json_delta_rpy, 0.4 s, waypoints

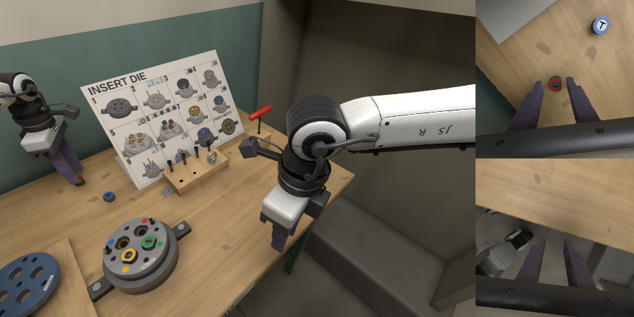R 370 -80 92, 0 0 -100, 81 -59 0, 32. L 574 482 35, 0 0 -100, -94 -33 0, 42. Base. Camera 153 3 502, 73 3 -68, 3 -100 0

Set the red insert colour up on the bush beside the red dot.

{"right": {"position": {"x": -0.1, "y": 0.0, "z": 0.1}}, "left": {"position": {"x": -1.1, "y": 4.9, "z": -11.4}, "rotation": {"roll": 0.4, "pitch": -0.2, "yaw": -0.9}}, "base": {"forward": -0.1, "left": 0.0, "turn_left": 0.0}}
